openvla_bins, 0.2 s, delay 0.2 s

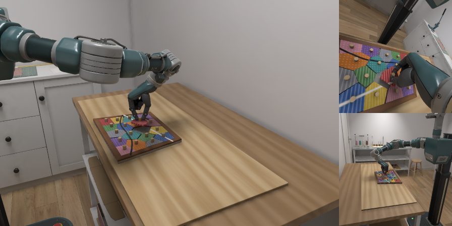R -110 13 1004, 0 93 37, -100 -2 6, 2, tips 15 33 124, 16 56 126, 6 44 69, -10 41 62, -21 40 56. Base. Camera 460, -1 -93 -38

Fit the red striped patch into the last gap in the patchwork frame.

128 130 128 128 128 128 0 128 128 128 128 128 128 128 128 128 128 128 128 128 128 128 128 128 128
